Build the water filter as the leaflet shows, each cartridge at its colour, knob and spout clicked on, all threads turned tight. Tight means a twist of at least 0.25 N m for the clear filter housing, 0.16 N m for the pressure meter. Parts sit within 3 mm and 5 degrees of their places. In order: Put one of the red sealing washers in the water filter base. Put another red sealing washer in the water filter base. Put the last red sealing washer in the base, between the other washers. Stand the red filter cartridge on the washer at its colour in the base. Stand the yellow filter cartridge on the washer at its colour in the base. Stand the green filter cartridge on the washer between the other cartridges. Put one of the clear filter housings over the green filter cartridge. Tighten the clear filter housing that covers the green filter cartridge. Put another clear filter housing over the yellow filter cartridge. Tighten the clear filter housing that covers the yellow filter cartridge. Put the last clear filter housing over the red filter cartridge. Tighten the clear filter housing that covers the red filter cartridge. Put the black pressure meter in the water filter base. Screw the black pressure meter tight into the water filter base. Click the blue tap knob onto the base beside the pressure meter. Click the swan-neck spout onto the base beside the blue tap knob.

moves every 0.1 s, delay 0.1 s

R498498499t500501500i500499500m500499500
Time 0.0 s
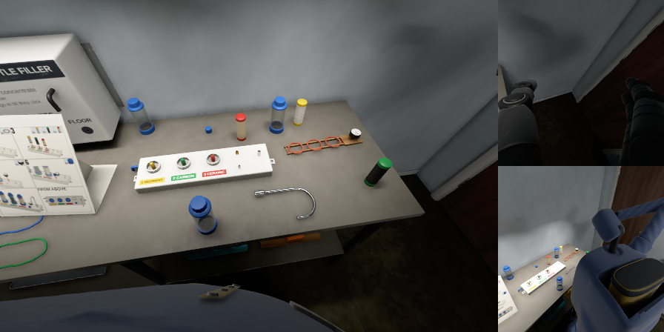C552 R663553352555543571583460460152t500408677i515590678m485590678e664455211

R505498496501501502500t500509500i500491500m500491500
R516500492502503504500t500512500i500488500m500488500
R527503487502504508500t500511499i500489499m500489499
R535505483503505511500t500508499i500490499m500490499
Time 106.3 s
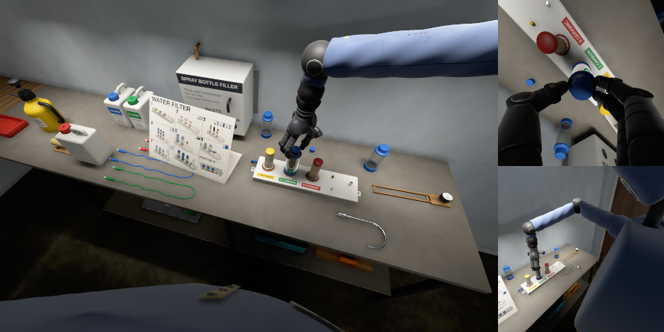C552 R550659391500600500419499442043t500466676i515533678m485533678e635535336

R498498500501452500500
R498498499501451500500
R498499499500451500500e492485502
R497499500500451499500
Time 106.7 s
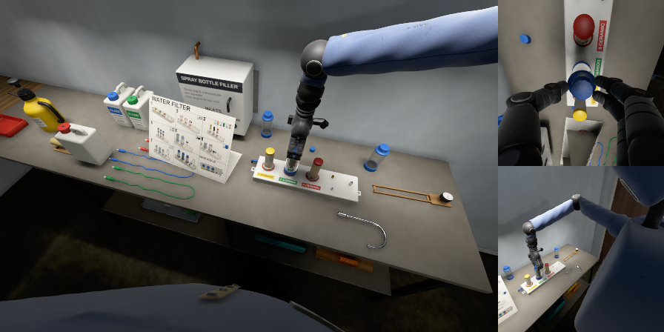C552 R550659391500600500471500404043t500466676i515533678m485533678e632528336

R497498500500451499500
R498498499500451500500
R498498498500452500500e494485500
R498498498500451500500
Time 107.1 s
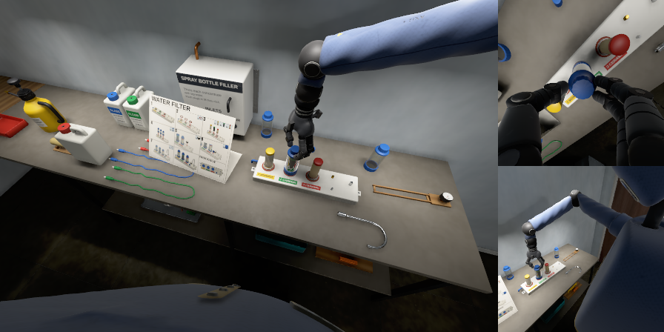C552 R549659391500600500552500415043t500466676i515533678m485533678e628520337

R498499498500451500500e490484501
R498499498500451500500
R499498498500452500500
R499498498500452500500e488484501
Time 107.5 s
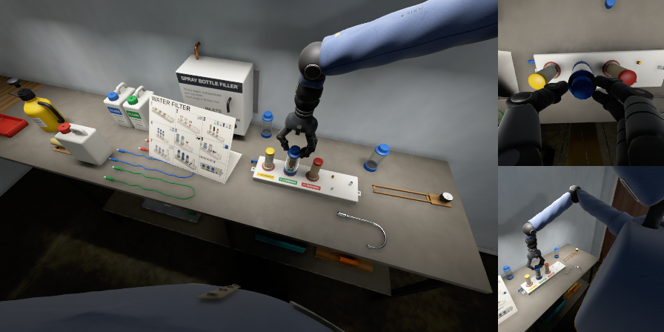C552 R549659390500600500596500473043t500466676i515533678m485533678e623512338

R499499498500451500500
R499498499500451500500t500503501i500496500m500496500
R499498499500451500500t500511501i500489500m500489500
R500498499500452500500t500504499i500496499m500496499e485484501
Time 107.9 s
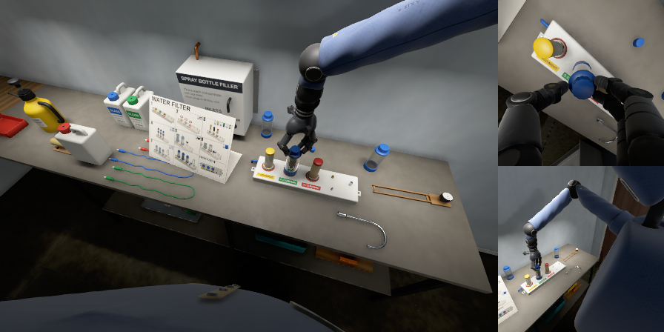C552 R549659390500600500589500545042t500467676i515532678m485532678e618505338

R499499498500466500500t500507496i500493497m500493497
R498499498500486500500t500513494i500488495m500488495
Rt500515494i500486495m500486495
Rt500514495i500486496m500486496
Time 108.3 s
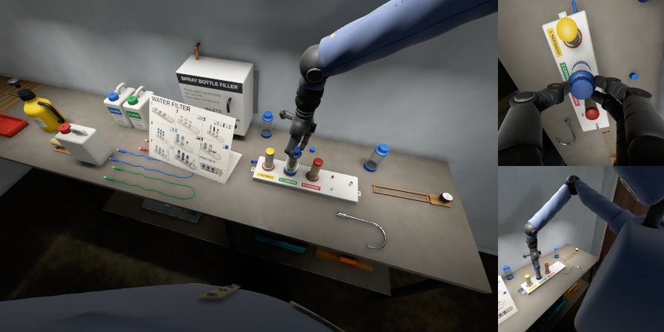C552 R549659390500600500557500582034t500473675i515529678m485529678e614499338

hold
R498498498499515500500
R497498499499535500500
R497499499500547501500
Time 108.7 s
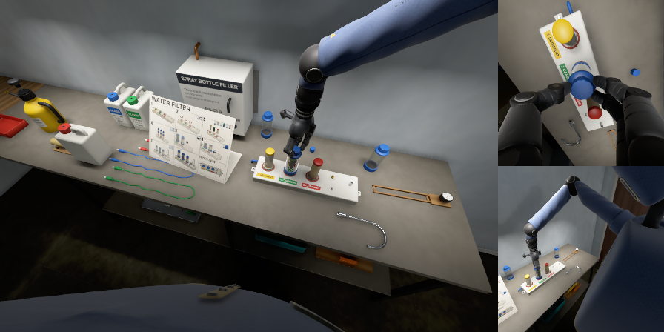C552 R549659390500600500564499577033t500473675i515529678m485529678e614500338

R497499499500550501500
R497499499500550501500e513522501
R497499500500551501500
R497499500500551501500
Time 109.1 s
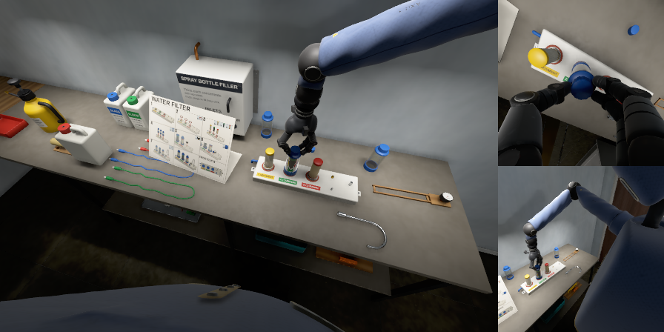C552 R549659390501600501600499507033t500473675i515530678m485530678e620508338

R498499500500550501500e513522500
R498499500500550501500
R498499500500551501500
R498499500500551501500e514521498
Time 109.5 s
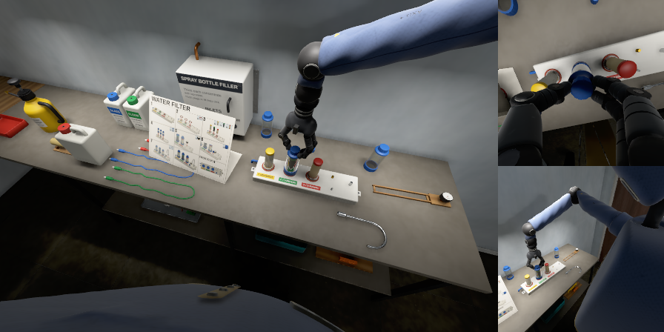C552 R549659391501600500578499438033t500473675i515530678m485529678e625516338

R499499500501550501500
R499499500501550501500
R499499500501550501500e510519498
R499499500501550500500
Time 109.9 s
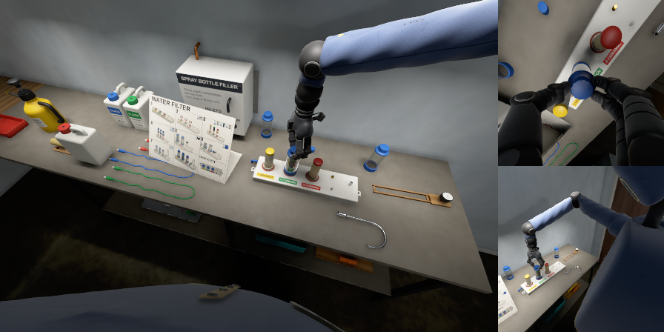C552 R549659391500600499515499401033t500473675i515529678m485529678e629524337

R499499499501550500500
R500499499501551500500
R500499499501551500500e509516497
R500499499501550500500
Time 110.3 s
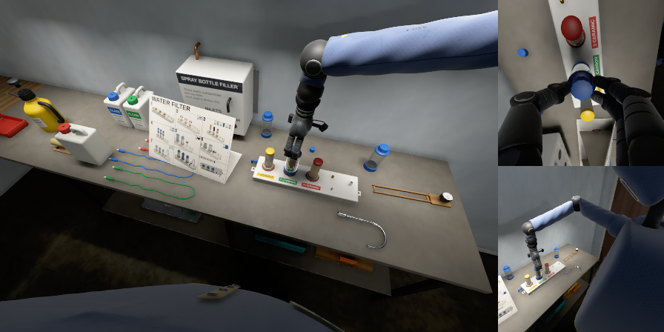C552 R550659391500600499443499418033t500473675i515529678m485529678e633531336

R500499499501549499500
R500499499501549499500
R499499498501549499500e504514499
R500499498501548499500
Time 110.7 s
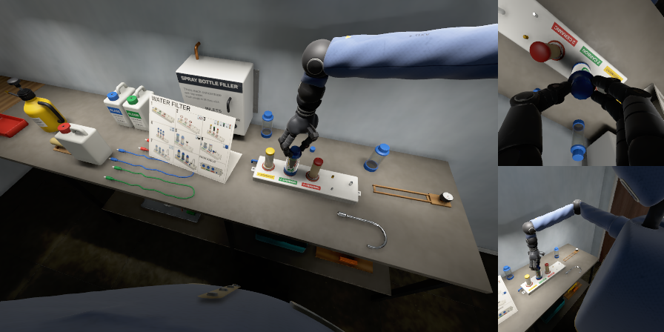C552 R550659391499600499405499469033t500473675i515529678m485529678e636538335

R499499498500548499500
R499499498500547499500e501514500
R499499498500547499500
R499499497500547499500
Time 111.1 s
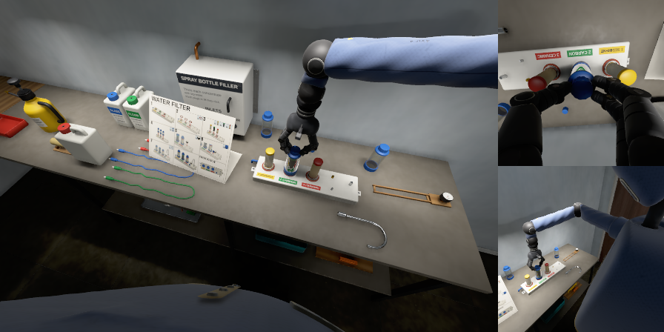C552 R550659390499600500408499540033t500473675i515529678m485529678e638544335

R499499497499547499500e500510501
R499499497499546499500
R498499498499546499500
R498499497499547499500
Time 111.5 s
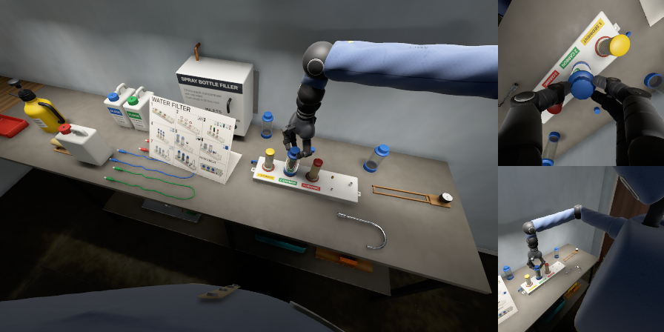C552 R550660390499600501465499594033t500473675i515530678m485529678e639549334

R498499497499536499500t500511496i500488496m500488496
R499499498499517499500t500504499i500494498m500494498
R499499498t500495501i500500499m500500499e498498501
Rt500493501i500503500m500503500
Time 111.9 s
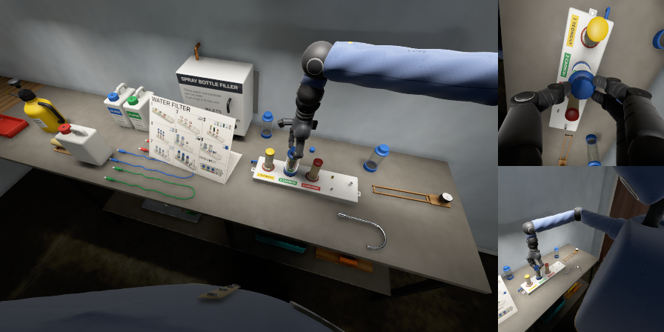C552 R549660390500600501507499600034t500473675i515530678m485530678e639554334

Rt500492501
Rt500496501
hold
hold
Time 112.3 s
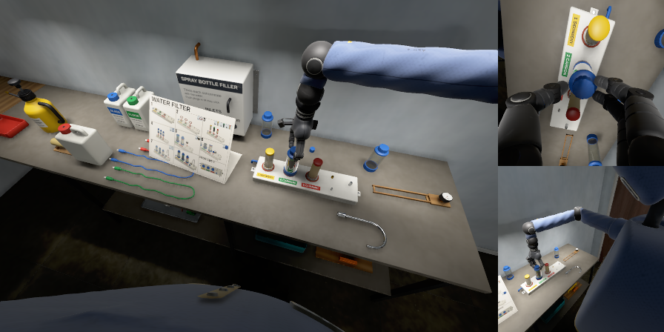C552 R550660390500600500507500600044t500466677i515532678m485532678e638552334

R499499500500480500500
R499499499500460500500
R499498499500454500500e500490501
R500498500500454500500
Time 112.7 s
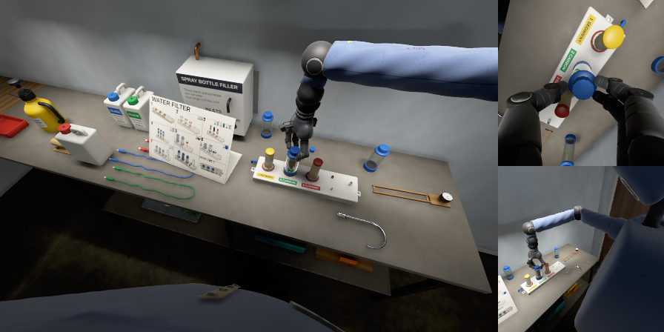C552 R550660390500600500469500595044t500466677i515532678m485532678e638551334

R500498500500453500500
R499499500500453500500e498489501
R499499500500453500500
R499499501500453500500
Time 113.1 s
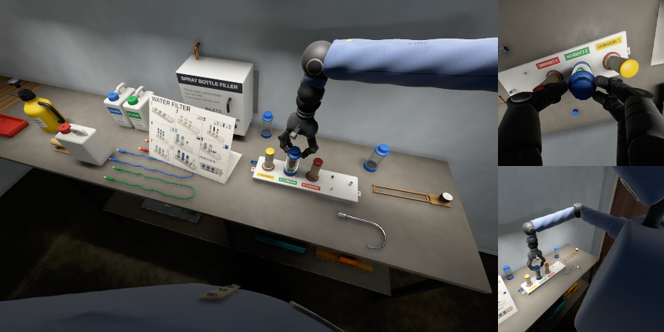C552 R550660390500600500419500559044t500466677i515532678m485532678e637545335

R499498501500454500500e497487501
R499499500500453500500
R498498500500452500500
R498498500500451500500
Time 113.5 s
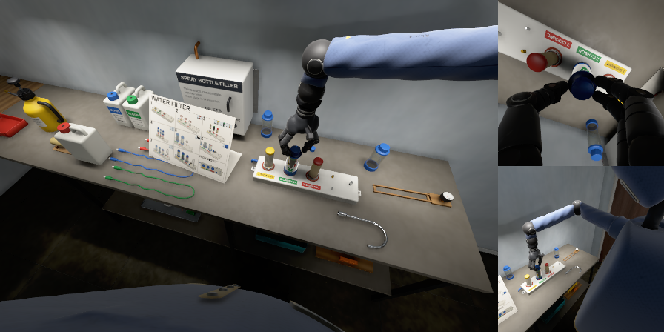C552 R550659391500600500400500491044t500466677i515532678m485532678e636539335

R498499500500451499500e495485502
R498499500500451500500
R497498500500451500500
R498498500501452500500e493486502
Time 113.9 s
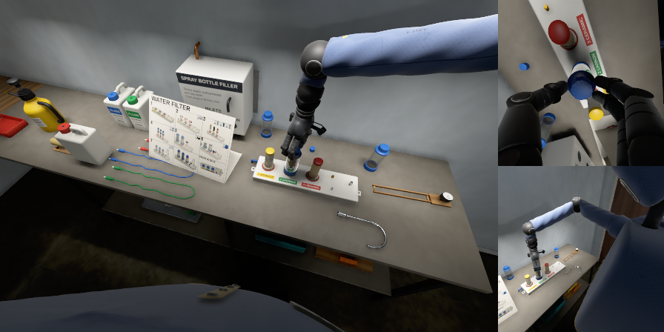C552 R550659391500600499440499420044t500466677i515532678m485532678e634533336

R498498500501451500500
R498498500500451500500
R498499499500451500500e492486502
R498499499500451500500
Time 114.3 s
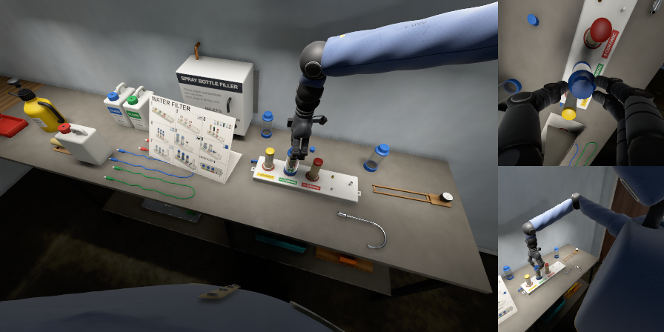C552 R549660391500600500510500401044t500466677i515532678m485532678e631526337

R497498499500452500500
R497499498500452500500
R498498498500451500500e490483501
R499498499500451500500
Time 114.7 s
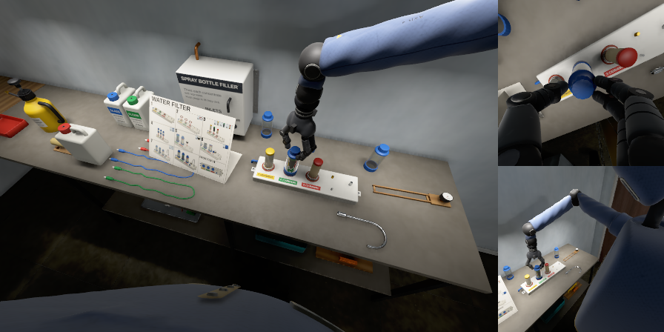C552 R549660391500600500575500433044t500466677i515532678m485532678e627520337

R499498498500451500500
R499499498500451500500
R499499498501451500500e487483501
R498498498500451500500
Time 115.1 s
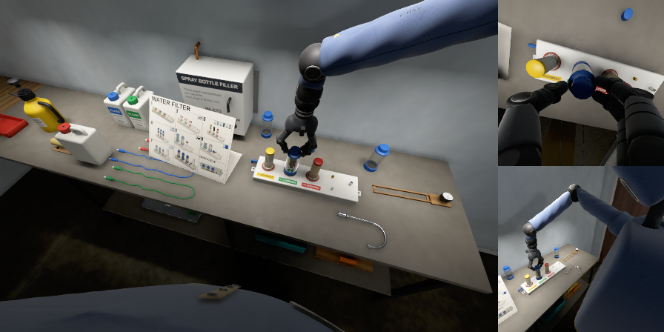C552 R549659390500600500600500493044t500466677i515532678m485532678e623512338

R499498498500452500500t500505500i500496500m500496500
R499499499500452500500t500511500i500489500m500489500
R500498499500452500500t500507498i500495499m500495499
R499498499500467500500t500513494i500489496m500489496
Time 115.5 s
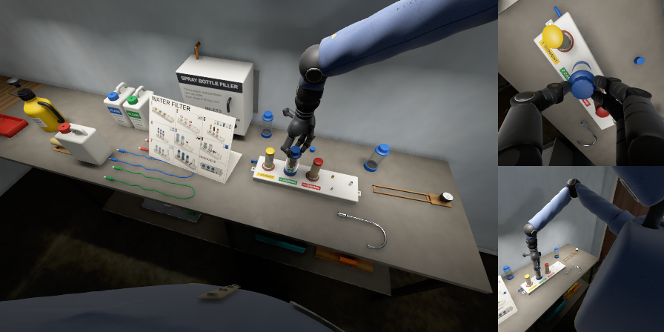C552 R549659390500600500572500569035t500472677i515530679m485529679e617503338

Rt500522490i500481493m500481493
Rt500523490i500480493m500479493
R498498498500500500500
Ri500480493
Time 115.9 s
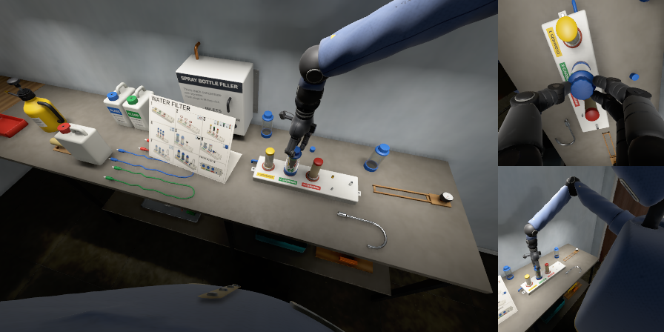C552 R549660390500600500557500582033t500473675i515530678m485529678e614500338

R498498499499502500500
R498498499499518501500e505507501
R497498499499537501500
R497498499500548501500
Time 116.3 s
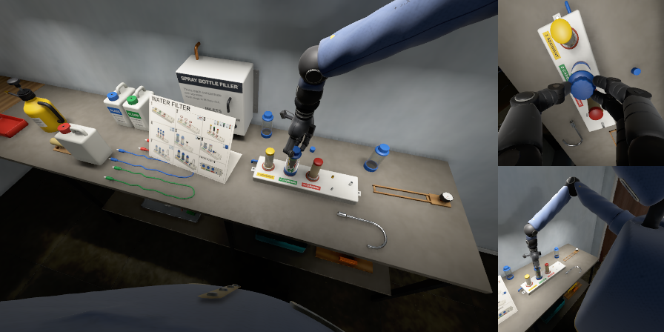C552 R549660390501600501571499570033t500474675i515530678m485530678e614501338

R497498500500551501500
R498498500499551502500
R498498500499551502500e516522499
R498498500500551501500
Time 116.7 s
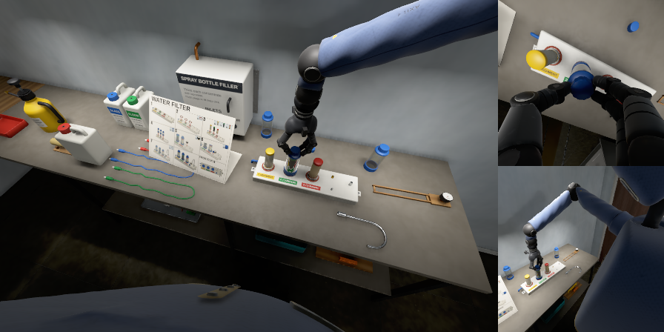C552 R549660390501600500599499512033t500474675i515530678m485530678e621510338

R498498500500551501500
R498498500501551501500
R498498500501552501500e514521498
R499498500501551502500
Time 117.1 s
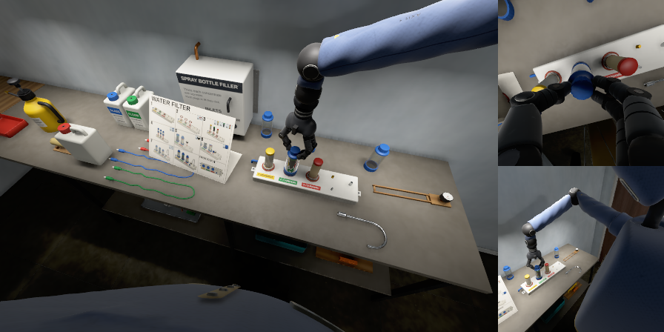C552 R549660391501600500574499433033t500474675i515530678m485529678e625518338

R499498500501551501500e514521497
R499498500501551501500
R499498500501550501500e511518497
R500498499502550500500
